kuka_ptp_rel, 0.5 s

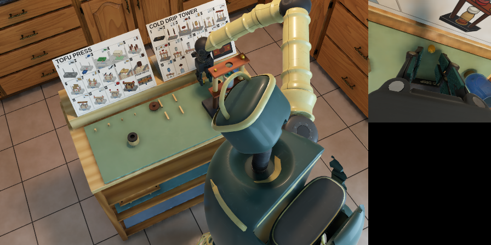R joints 116 53 28 98 104 49 -129, 704 -467 69, -1 1 -100, -35 -94 0, 39. Torso joints 731. Base. Camera -193 465 1627, 42 -36 -83, -71 -70 -6

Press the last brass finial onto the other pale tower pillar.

PTP_REL {A1 -3.19, A2 -0.82, A3 0.39, A4 -1.55, A5 -0.50, A6 -2.20, A7 0.05}
